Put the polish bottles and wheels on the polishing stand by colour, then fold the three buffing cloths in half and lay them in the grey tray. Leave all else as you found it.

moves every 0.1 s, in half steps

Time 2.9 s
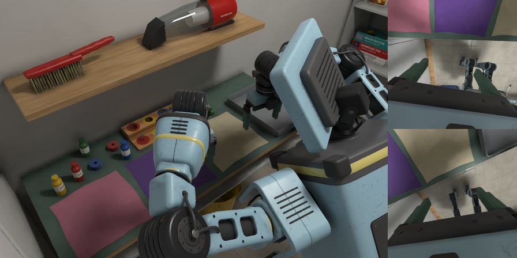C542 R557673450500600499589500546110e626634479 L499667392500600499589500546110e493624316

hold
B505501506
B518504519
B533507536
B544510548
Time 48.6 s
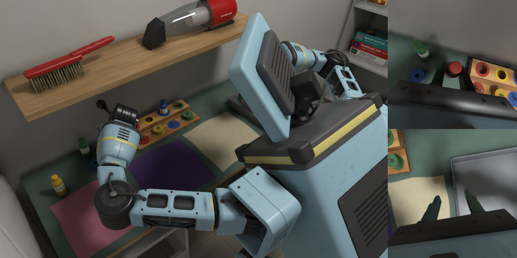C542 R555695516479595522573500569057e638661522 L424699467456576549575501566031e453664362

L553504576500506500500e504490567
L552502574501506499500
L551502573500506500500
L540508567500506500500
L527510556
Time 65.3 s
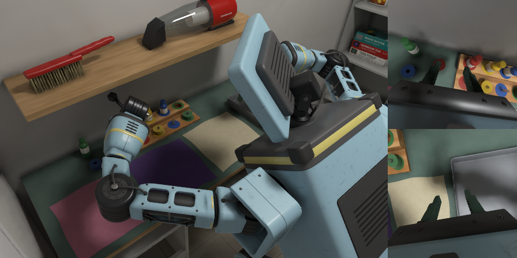C542 R555695516479595522573500569057e638661522 L431695467458576549577501564056e453661365

L422506444500490500500
L422508444500490500500
L422508444500492500500
L424508447500492500500
L441506456500492500500
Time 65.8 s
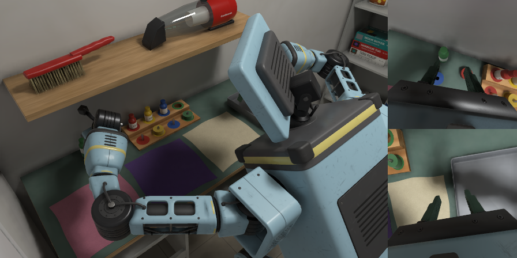C542 R555695516479595522573500569057e638661522 L410697453454576546571501570058e453664354

L459502470500494500500
L477502483
hold
hold
hold
hold
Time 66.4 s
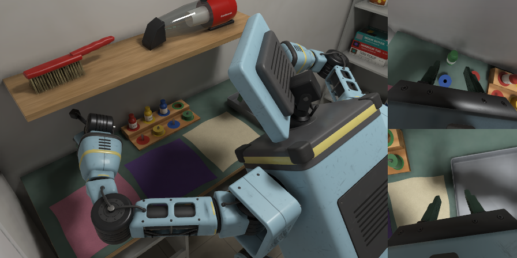C542 R555695516479595522573500569057e638661522 L405697450453576545570501572058e453664352

hold
L501500501
hold
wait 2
L496506504
L491516508
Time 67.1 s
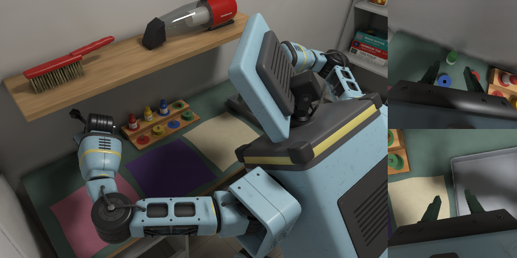C542 R555695516479595522573500569057e638661522 L405698451453576545570501572058e453665352

L485526514
L478532517
L478536520
L478536520500500500497e497504530
L478534520
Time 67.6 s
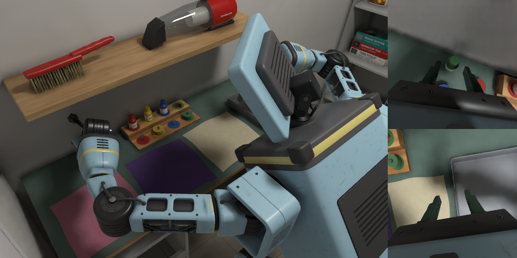C542 R555695516479595522573500569057e638661522 L399707456454576545570501572055e453667358

L479532519
L484528515500500497500
L487520509
L494510505
hold
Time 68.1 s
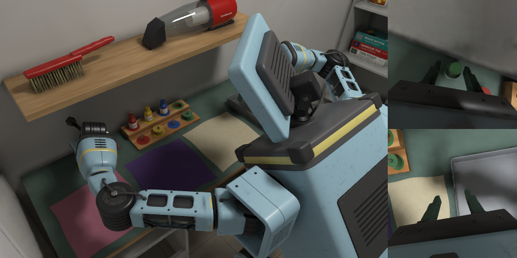C542 R555695516479595522573500569057e638661522 L396712459454577545570500571055e453669364

hold
L500500500500500500496
hold
L500500500500500500496
hold
L500500500500500500496
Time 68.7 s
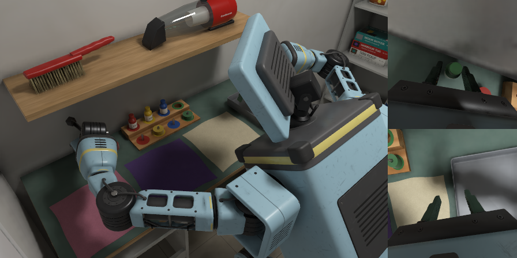C542 R555695516479595522573500569057e638661522 L396712459454577545570500571047e453669364

hold
L500500500500500500496
hold
L500500500500500500496
hold
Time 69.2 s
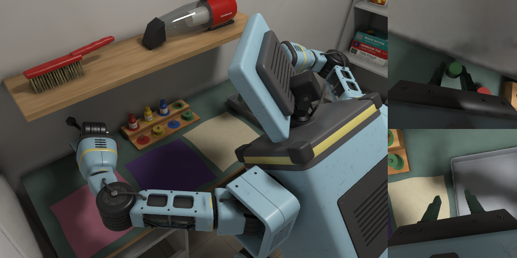C542 R555695516479595522573500569057e638661522 L396712459454577545570500571035e453669364

L500500500500500500496
hold
L500500500500500500496
hold
L500500500500500500496
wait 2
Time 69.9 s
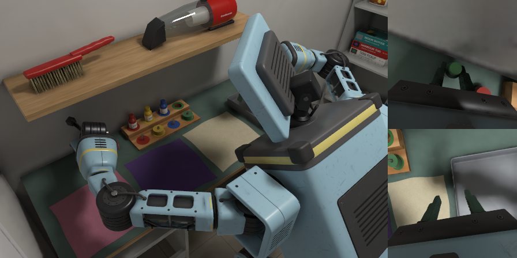C542 R555695516479595522573500569057e638661522 L396712459454577545570500571031e453669364

L501484499
L501468499
L501448499501500501500
L506438500
L522444504
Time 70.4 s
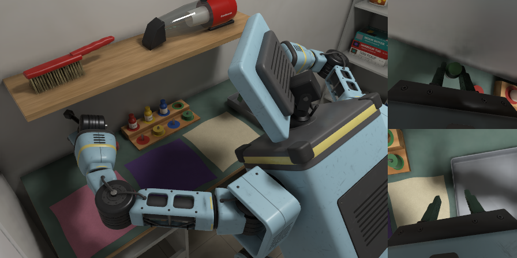C542 R555695516479595522573500569057e638661522 L397702459454576545570500572031e453666363

L542460507500502503500
L566480510500506503500
L583492513500508500500
L590498515499508499500
L590498518500508500500
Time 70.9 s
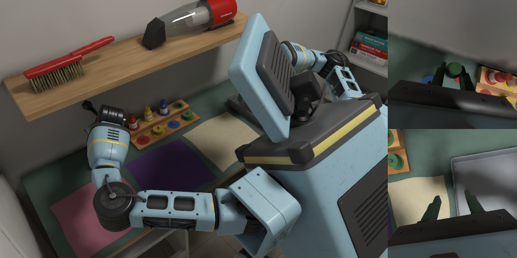C542 R555695516479595522573500569057e638661522 L415697461455576547573501568031e453664360

L590498518500508500500e500492500
L588498522499508499500e501486510
L583498535499508499500
L579500547500508500500
L574504554500510500500
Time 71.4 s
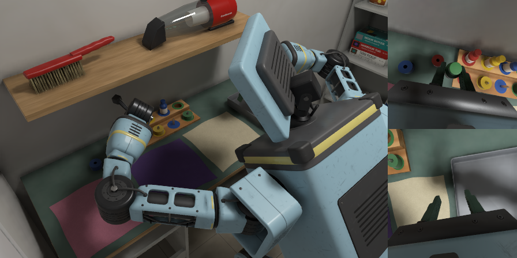C542 R555695516479595522573500569057e638661522 L439696469459576550578501562031e453662365

L573500555500510500500
L574498557501508499500
L574500557501508499500
L573500555500510500500e514490563
L573500555500510500500e517488563
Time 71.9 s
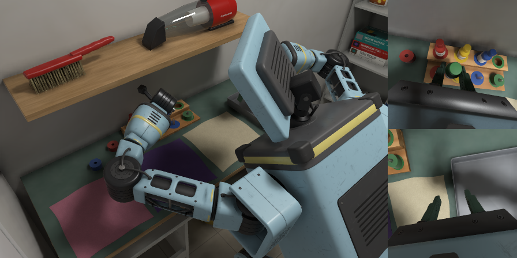C542 R555695516479595522573500569057e638661522 L459697484464576554583500555031e456661381

L574498557500508500500
L574500557500508500500
L570502561500510500500
L562504565500512500500
L559506570500512500500
